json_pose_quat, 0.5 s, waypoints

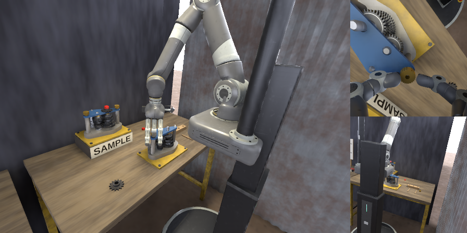R 387 123 174, 0 -1 -100, -71 70 0, 26, tips 0 -26 158, 30 125 157, 0 24 160, -30 120 161. Base. Camera -159 665 589, 56 -74 -37, -77 -63 9
{"arm": {"position": [0.387, 0.123, 0.174], "rotation": [0.002, 0.387, -0.922, 0.003], "gripper": 0.026, "thumb": [0.000, -0.026, 0.158], "index": [0.030, 0.125, 0.157], "middle": [0.000, 0.024, 0.160], "ring": [-0.030, 0.120, 0.161]}, "base": [0.000, 0.000, 0.000]}

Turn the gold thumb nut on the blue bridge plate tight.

{"arm": {"position": [0.387, 0.123, 0.173], "rotation": [0.001, 0.600, -0.800, 0.001], "gripper": 0.018, "thumb": [0.000, -0.022, 0.157], "index": [0.030, 0.124, 0.157], "middle": [0.000, 0.016, 0.158], "ring": [-0.030, 0.124, 0.159]}, "base": [0.000, 0.000, 0.001]}
